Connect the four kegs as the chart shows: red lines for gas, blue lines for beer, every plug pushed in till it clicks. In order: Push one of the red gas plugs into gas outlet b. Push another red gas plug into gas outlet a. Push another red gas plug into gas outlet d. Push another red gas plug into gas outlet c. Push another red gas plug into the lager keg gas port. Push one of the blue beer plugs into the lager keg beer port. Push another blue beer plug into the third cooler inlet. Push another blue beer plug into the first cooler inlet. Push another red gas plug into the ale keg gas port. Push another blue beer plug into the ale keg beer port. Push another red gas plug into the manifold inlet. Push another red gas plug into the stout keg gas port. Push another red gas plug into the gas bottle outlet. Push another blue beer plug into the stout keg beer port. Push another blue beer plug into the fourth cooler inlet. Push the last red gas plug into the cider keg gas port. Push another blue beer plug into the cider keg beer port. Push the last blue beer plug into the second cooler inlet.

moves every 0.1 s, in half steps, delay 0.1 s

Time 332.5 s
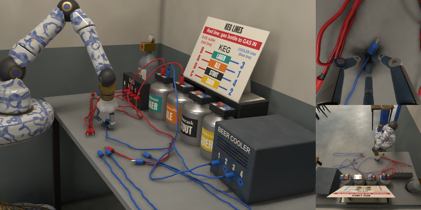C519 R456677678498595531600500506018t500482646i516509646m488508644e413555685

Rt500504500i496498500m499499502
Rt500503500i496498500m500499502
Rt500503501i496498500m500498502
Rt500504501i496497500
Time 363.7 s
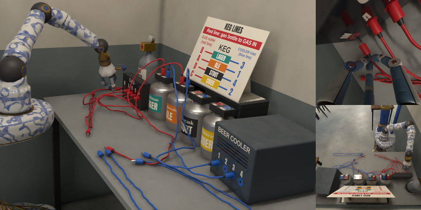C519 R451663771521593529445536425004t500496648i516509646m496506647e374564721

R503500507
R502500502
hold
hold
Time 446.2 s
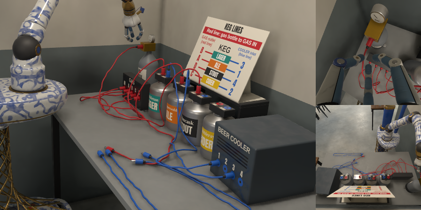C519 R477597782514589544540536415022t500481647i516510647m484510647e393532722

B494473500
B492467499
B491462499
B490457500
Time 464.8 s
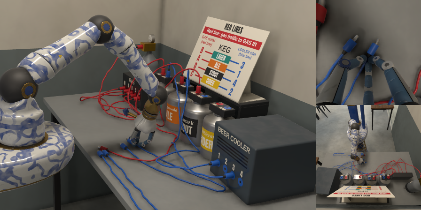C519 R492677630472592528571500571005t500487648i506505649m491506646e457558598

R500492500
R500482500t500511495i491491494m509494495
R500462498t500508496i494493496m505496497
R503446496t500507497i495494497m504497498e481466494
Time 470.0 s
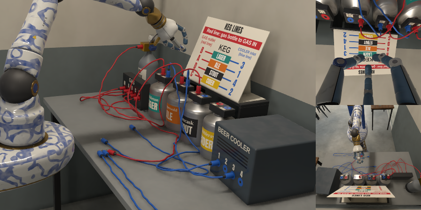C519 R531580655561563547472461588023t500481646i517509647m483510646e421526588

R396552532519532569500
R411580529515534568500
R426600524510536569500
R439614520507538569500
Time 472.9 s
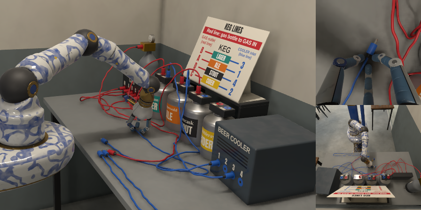C519 R490676667480591535586500551021t500481646i516509646m485509645e442574615

R498514500m496501503
Rm493502504
Rm492502505
Rm490502505
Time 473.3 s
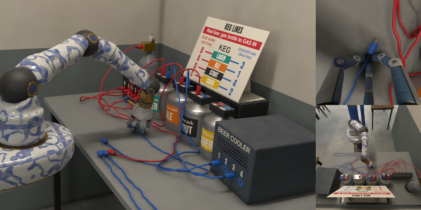C519 R490677667480591535586499551018t500481646i516509646m489508644e442574615

Rt500499501m489503505
Rt500501501i498499500m493501504
Rt500504500i496498500m498499503
Rt500504500
Rt500505500i496498500m499498502
Rt500504500i496498500m499498502
Rt500504500i496497500m500498502
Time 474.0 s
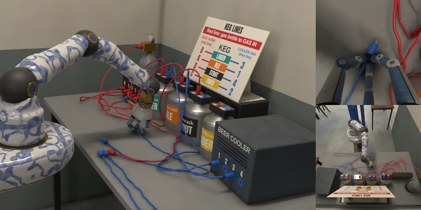C519 R490677667480591535586500551010t500486646i512507647m492507645e442574615

Rt500504500i496497500m500498502
Rt500505500i495497500m501498502
Ri495497499m502497501
Rt500502499i494496499m498500501
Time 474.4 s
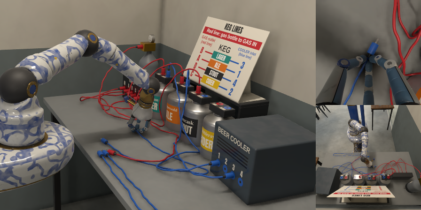C519 R490677667479591535586500551006t500486647i509506648m493506646e443574615

Ri494495499
Ri494495499
Rt500502499m499499500
Rt500506497i494495495m503497498
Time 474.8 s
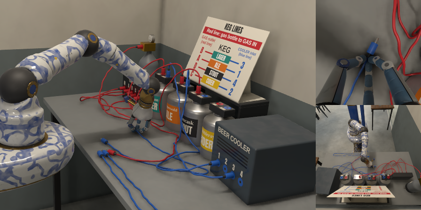C519 R490677667479591535586500551004t500486647i506504649m493505646e443574615

Rt500509496i490493492m507495496
Rt500511495i487491490m510493494
R500510502
R500502502
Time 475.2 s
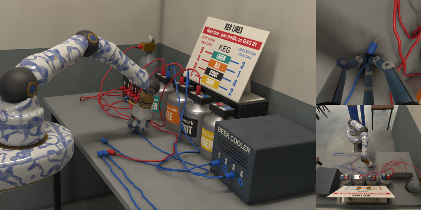C519 R490677667479591535586500551003t500486646i505505647m494505645e443574615

R500490502
R502468498
R503444495t500509497i490492493m507494496
R504430491t500506498i493494495m504496498e487458493
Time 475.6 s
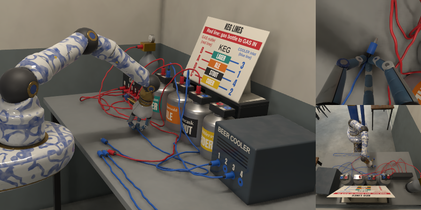C519 R490673667480591535586500551003t500486646i505505647m494505645e442572615

R506428489500498500500t500505498i494495496m503497498e487460491
R506442491t500506498i493494496m504496498
R506464493t500507497i492493495m505495497
R503482496t500506497i493494495m504496497
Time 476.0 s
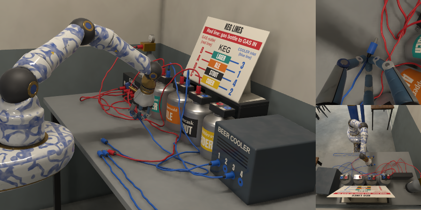C519 R491660665480591535586499551004t500486647i505505648m493505646e440564613

R500494498i494494496m504496498
hold
Rt500506498
hold
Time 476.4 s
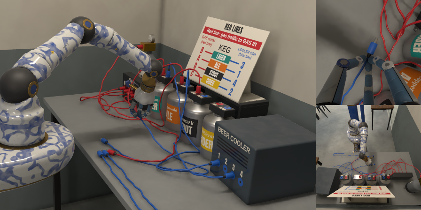C519 R492659664480591535586500551004t500486647i505505648m493505646e439562612

hold
R499488496500492500500
R496474491500480502500
R495448483500462502500i493494495
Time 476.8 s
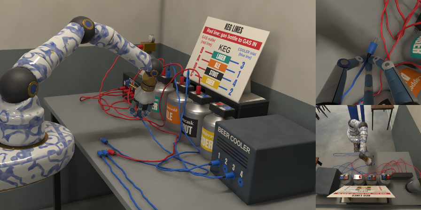C519 R491657664478591534584500555004t500486648i505505648m493505646e440562612

R495426474500444500500
R500408467499430496500t500507497i492494495m505496497e518482483
R507400465497422493500t500508496i491493494m507495496e518488483
R518398461496420489500t500509496i490492493m508495495e518488481
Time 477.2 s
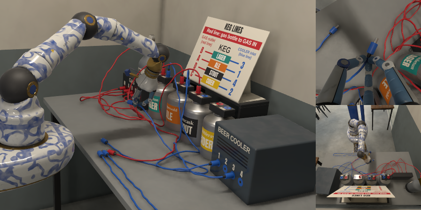C519 R490644659469592525560499580004t500486648i505505648m493505646e442558608

R526402454495422483500t500510495i489492492m509494494
R531404449495424476500t500511495i488491492m509494494
R535408446497430473500m510493494
R543412448500444467500i488491492
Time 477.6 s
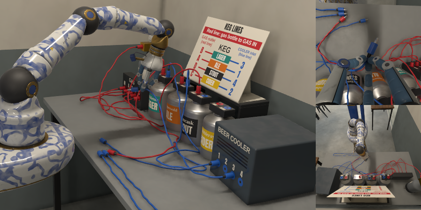C519 R496621648474597503502498600002t500486647i504504647m494504646e444553604

R550416453506454460500
R560422463514462450500e443430468
R571430473520468443500
R577440483523476437500
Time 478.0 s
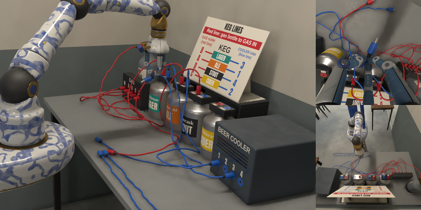C519 R509604639503600506469495595003t500486647i504504647m493504646e436540598

R582454490525482436500
R588472499527490436500
R593490506527496438500
R598504518529500438500
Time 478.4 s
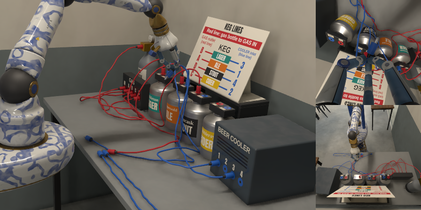C519 R527596639543587526456495590003t500486647i504504647m493504646e428529590

R601510526529502438500
R587516522525504448500
R570520516520506459500
R560518514518504463500
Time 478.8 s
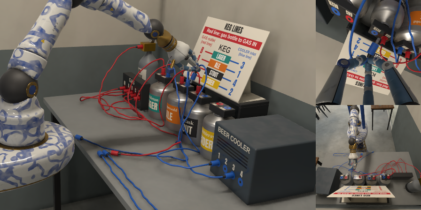C519 R545598644568562538454496589003t500486648i504504647m493504646e434529587

R546524515514502470500
R527536509512502482500
R509544506
R502536502
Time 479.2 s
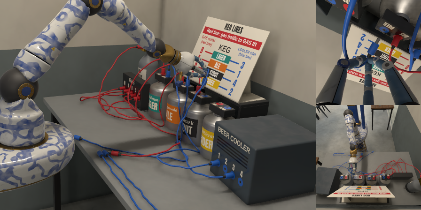C519 R555604647580544541456495590003t500486648i504504647m493504646e450533578

R502522500
hold
hold
Rt500510495i489492493m509495494
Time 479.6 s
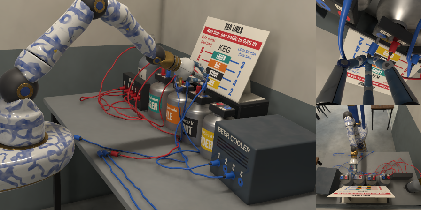C519 R556610647580543542456495590003t500486648i504504647m493504646e454535578

Rt500507497i494495496m505497497
R500500500500500498500
R499500504499500494500
R500504508498498489500m505497497
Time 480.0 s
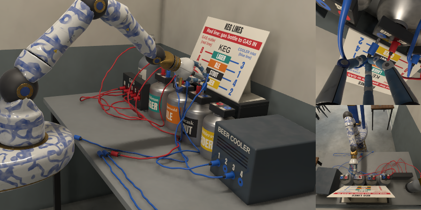C519 R556609647580542542456495590003t500486648i504505647m493504646e454535578

R502506511499500484500t500507497
R502508511500500482500
R500506510498500487500
R501504506499500494500
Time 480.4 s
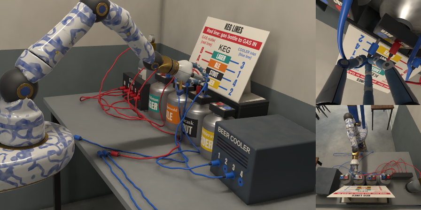C519 R556611649584533542455501589004t500486648i504505647m493505646e455538580

hold
hold
hold
R500504500498500500500
R500508500496500497500
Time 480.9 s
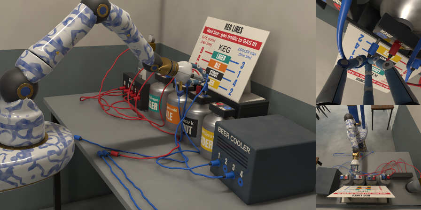C519 R556611650585532542455502589004t500486648i504505647m493505646e456539581

R500510500496500497500
R500512500498500500500
R500512500
R500510500
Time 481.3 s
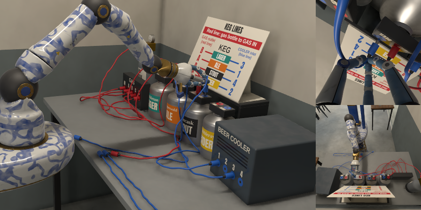C519 R556613650585532541455504589004t500486648i504505647m493505646e456540582

hold
Rt500508497i493494496m506496497
Rt500508496i492493495m507496496
Rt500509496i491492494m508495495
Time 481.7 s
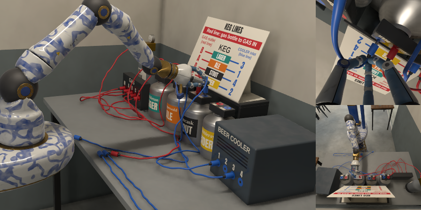C519 R556614650585532541455504589004t500486648i504505647m493505646e456541583

Rt500511495i489491492m510494494
R500498500i488491491m511493493
R500492500i488491492
R500488502498500502500
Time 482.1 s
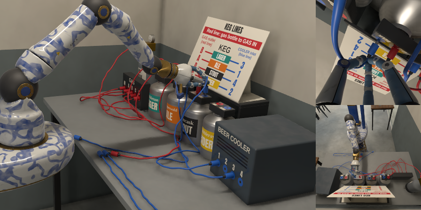C519 R556613650585532541455504589003t500486647i504505647m493504646e456540583

R499486506498500502500t500508496i491493494m508495496
R499490506t500506497i494494496m505497497
R499498504500500502500
hold
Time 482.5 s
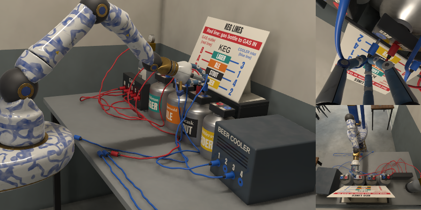C519 R556612651585533541455505589003t500486648i504505647m493504646e455539583

R500500500
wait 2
R500502500496500499500
R502506500494500499500
R502508500
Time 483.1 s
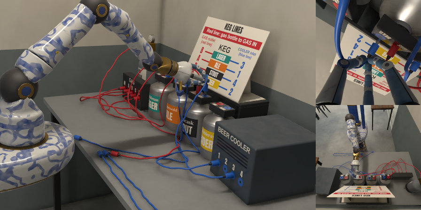C519 R556612651585534540455506589004t500486647i504505647m492504646e455540583

R500508500
R498508500
R500508500
hold
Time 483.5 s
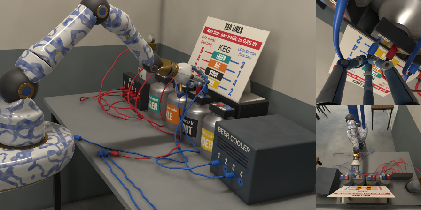C519 R556614651585534540455507589004t500486647i504505647m492504646e455540584

Rt500508497i493494496m506496497
Rt500508496i492493494m508496496
Rt500509496i491492494m509495495
R500504500498500502500t500511495i489491492m510494494
R500494500i488491492m511494494
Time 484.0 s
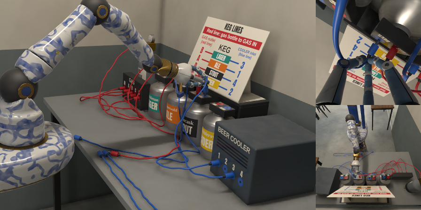C519 R556614651585534540455507589003t500486647i504505647m492504646e455541584

R500486500
R498486498t500510496i490492493m509495495
R497494495t500507497i493493496m506497497
Rt500506497i495494496m505497497
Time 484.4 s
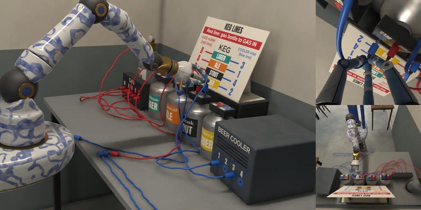C519 R556612651585535540455507589003t500486648i504505647m493504646e454540584

Ri494494496
R498498500
R498498500498500500500
hold
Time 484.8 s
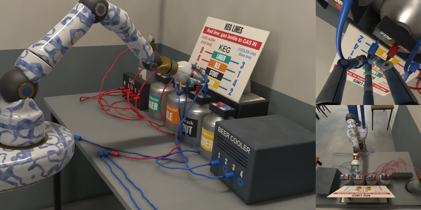C519 R556612650585535540455507589003t500486648i504505647m493504646e454539584

hold
hold
hold
hold
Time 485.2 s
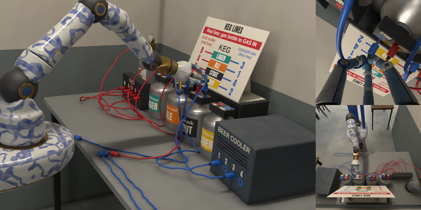C519 R556612651585535539455508589003t500486648i504505647m493504646e453539584

hold
R500500500497500504500
R500502500495500505500e500498500
R502500500494500507500
